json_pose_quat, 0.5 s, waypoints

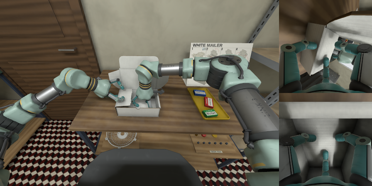R 512 -21 8, 0 1 -100, -86 51 0, 56, tips 0 -35 137, 32 18 137, -32 18 137. L 530 110 85, 30 -70 -65, 72 -28 64, 54, tips 0 35 138, 29 -17 135, -32 -16 137. Base. Head 1 42. Camera 105 1 474, 75 1 -66, 1 -100 0
{"right": {"position": [0.512, -0.021, 0.008], "rotation": [0.001, -0.494, 0.870, 0.003], "gripper": 0.056, "thumb": [0.000, -0.035, 0.137], "index": [0.032, 0.018, 0.137], "middle": [-0.032, 0.018, 0.137]}, "left": {"position": [0.530, 0.110, 0.085], "rotation": [0.418, 0.800, 0.429, -0.035], "gripper": 0.054, "thumb": [0.000, 0.035, 0.138], "index": [0.029, -0.017, 0.135], "middle": [-0.032, -0.016, 0.137]}, "base": [0.000, 0.000, 0.000], "head": [0.011, 0.726]}

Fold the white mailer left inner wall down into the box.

{"right": {"position": [0.512, -0.022, -0.010], "rotation": [-0.001, -0.496, 0.869, 0.001], "gripper": 0.066, "thumb": [0.000, -0.036, 0.138], "index": [0.033, 0.018, 0.141], "middle": [-0.043, 0.025, 0.141]}, "left": {"position": [0.527, 0.109, 0.078], "gripper": 0.042, "thumb": [0.000, 0.030, 0.136], "index": [0.023, -0.014, 0.135], "middle": [-0.026, -0.015, 0.138]}}
